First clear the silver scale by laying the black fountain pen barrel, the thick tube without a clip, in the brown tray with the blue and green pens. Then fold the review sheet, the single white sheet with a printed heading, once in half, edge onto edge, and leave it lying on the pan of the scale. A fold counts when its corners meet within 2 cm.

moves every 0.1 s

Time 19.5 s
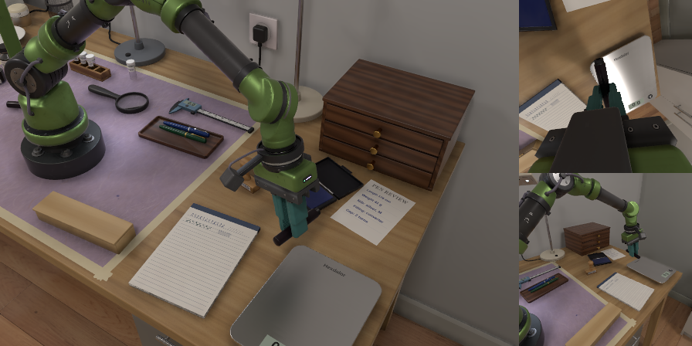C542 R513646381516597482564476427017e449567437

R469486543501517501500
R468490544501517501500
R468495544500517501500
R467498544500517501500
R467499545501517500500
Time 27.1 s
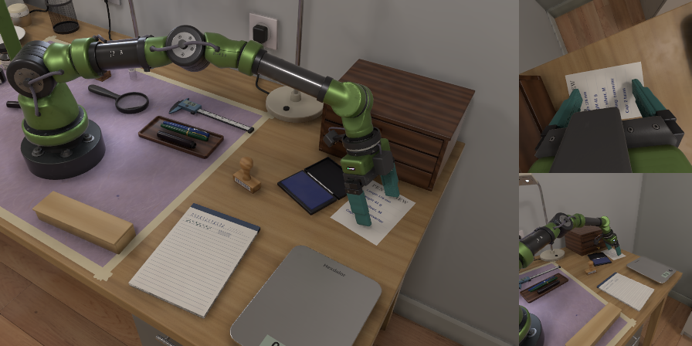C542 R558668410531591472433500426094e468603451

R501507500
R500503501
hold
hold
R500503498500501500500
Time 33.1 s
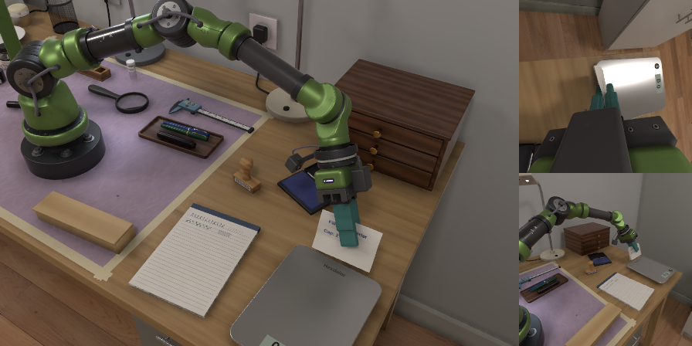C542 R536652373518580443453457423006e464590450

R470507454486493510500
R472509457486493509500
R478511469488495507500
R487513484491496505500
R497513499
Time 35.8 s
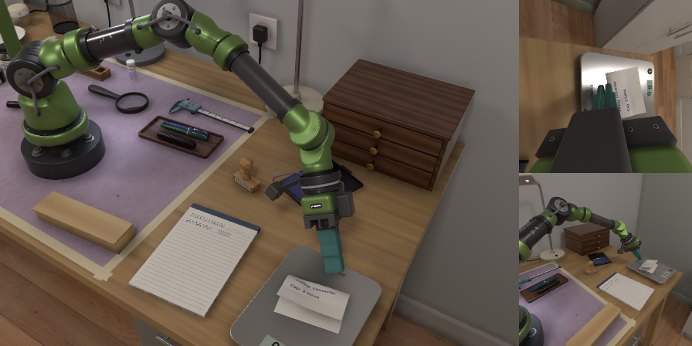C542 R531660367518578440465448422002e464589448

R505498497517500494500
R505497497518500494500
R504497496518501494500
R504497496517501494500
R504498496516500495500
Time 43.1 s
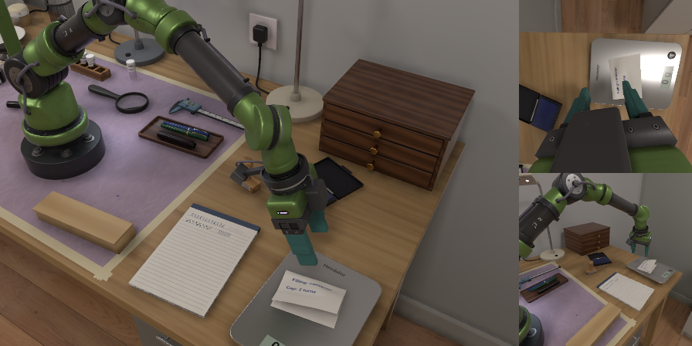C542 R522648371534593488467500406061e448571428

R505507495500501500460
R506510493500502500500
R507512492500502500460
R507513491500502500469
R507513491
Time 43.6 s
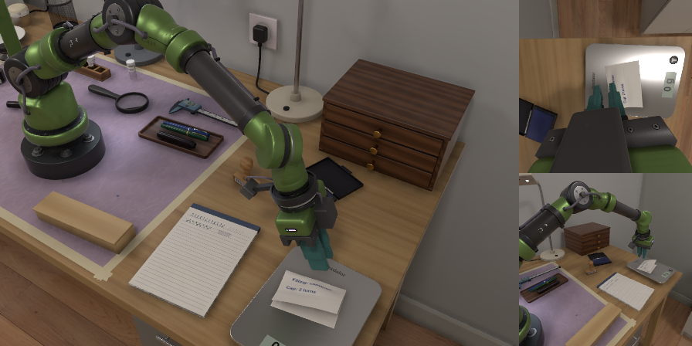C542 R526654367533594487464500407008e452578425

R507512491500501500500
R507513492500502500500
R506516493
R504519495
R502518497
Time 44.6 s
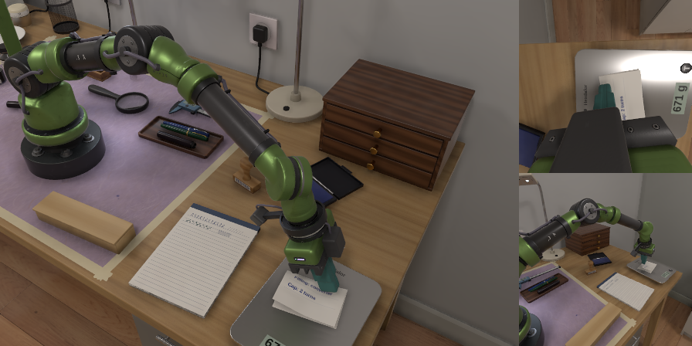C542 R529664363533593486462500408000e455588421

R499504501500500500500
hold
hold
R499499501
R499492501501500500540
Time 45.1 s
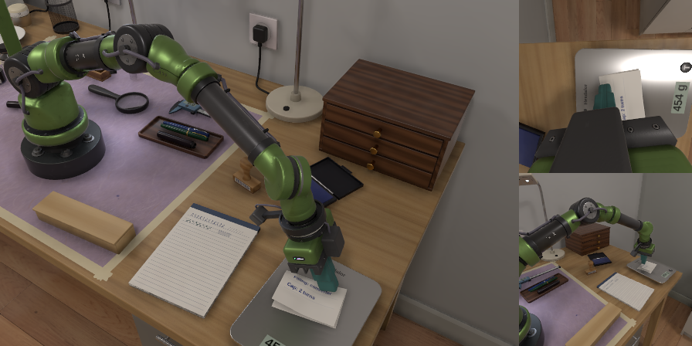C542 R529664363533593486462500408000e455588421

R497479504500500500540
R494469508500500500540
R489468515500500500540
R486473518500500500540e491469521
R488481516500500501540e493477518
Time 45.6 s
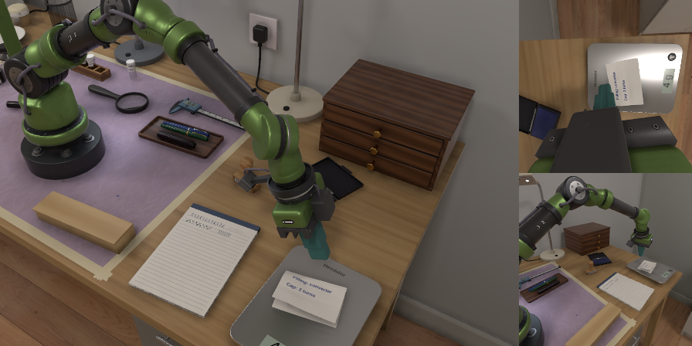C542 R524650369534593486462500408000e451575428

R492489511500500501540
R496495505500500500540
R499499502500500500538
hold
hold
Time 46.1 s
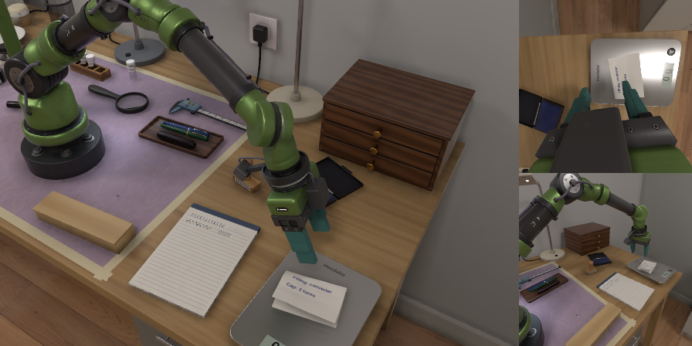C542 R522648372533593486462500408060e449571431

hold
hold
R497505498500500500460
R494510497500500500460
R491513497500500500460
R490514497500499500500
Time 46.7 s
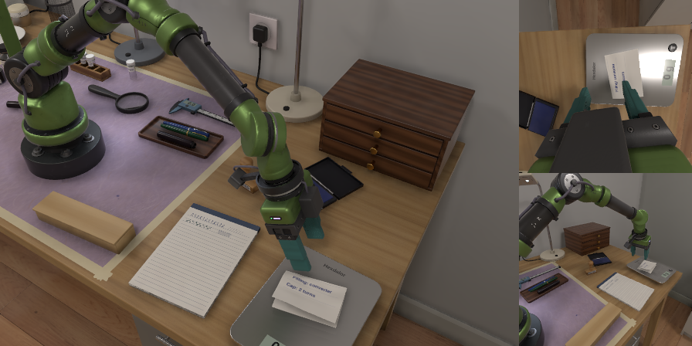C542 R520652370533593486462500408060e449571430

R489515496
R490516497
R492518498500499500460
R493520498500499500460
R495520498500500500473
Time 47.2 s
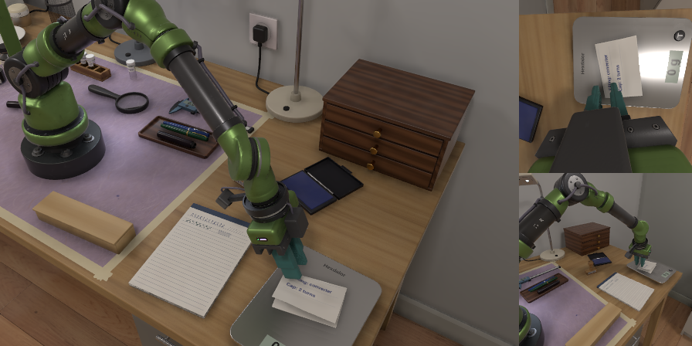C542 R515662369533593487463500407019e448572427

R499518500
R500511500
R500503500
R499497500
R502490499
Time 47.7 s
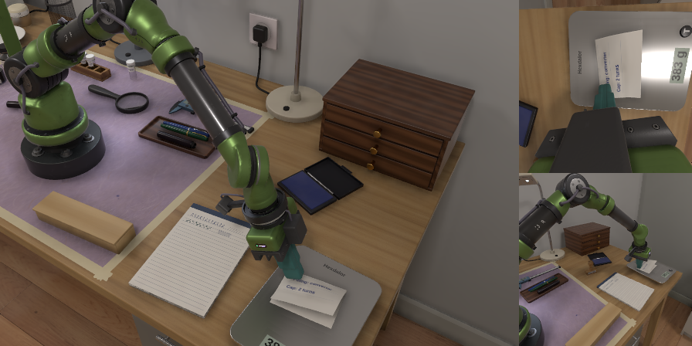C542 R515664369533593487463500407000e449573426

R515485494
R529487489
R530498488
R524508490
R513515495
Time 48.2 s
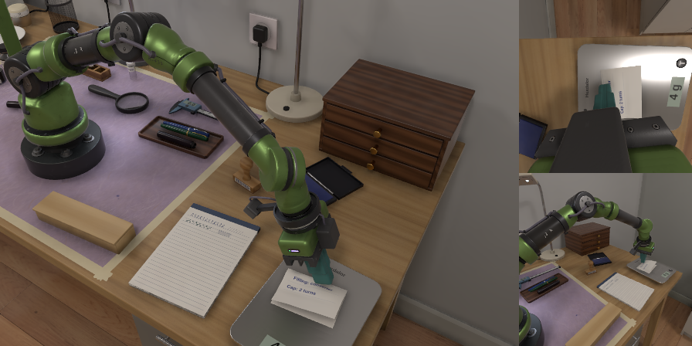C542 R527661364533593487463500407000e454584423

R505515498
R501509499
hold
hold
R499499501
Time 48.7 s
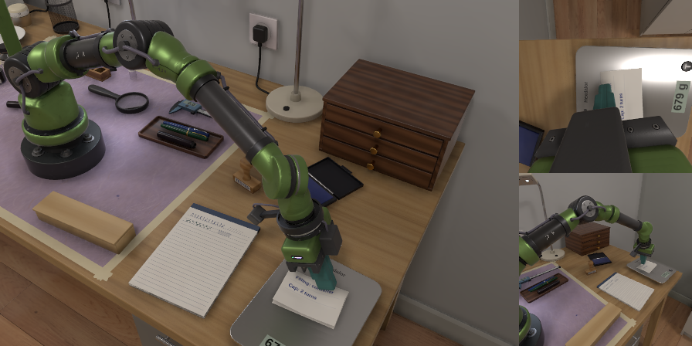C542 R528664364534593486463500407000e455586422

R499493501501500500540
R498480503500500500540
R495470507500500500540
R491468514500500500540
R488472517500500500540
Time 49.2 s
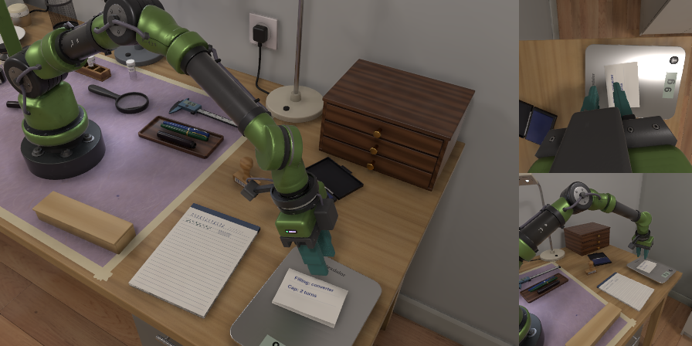C542 R526654367534593487463500407029e452578426

R490480515500500500531
R493488510
R497495505
hold
hold
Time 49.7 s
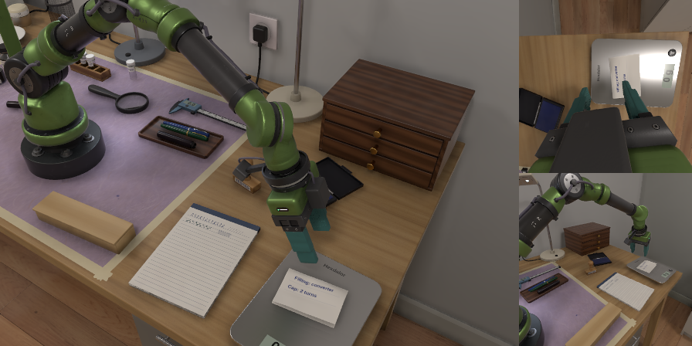C542 R523648372534593487463500407060e449571430

hold
hold
hold
hold
hold
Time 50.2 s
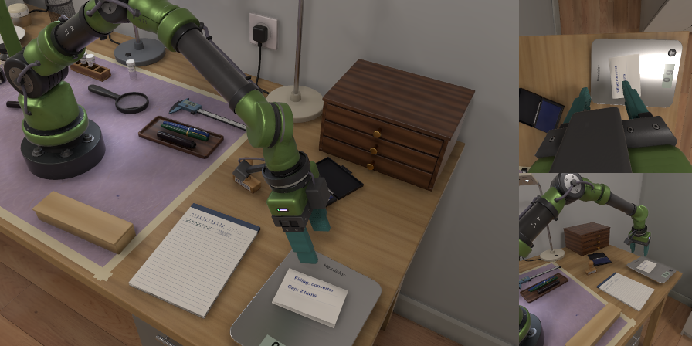C542 R523648372534593487463500407060e449571430

hold
hold
hold
hold
hold
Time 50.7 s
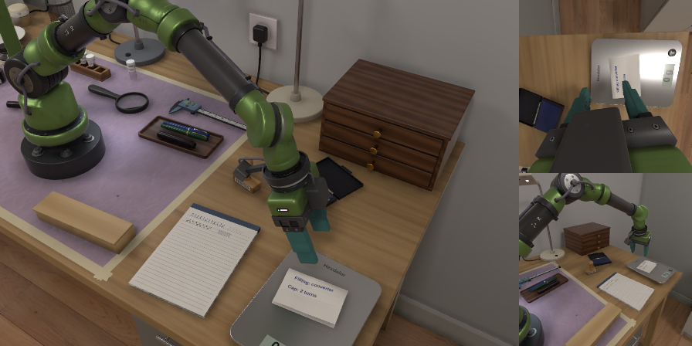C542 R523648372534593487463500407060e449571430

done
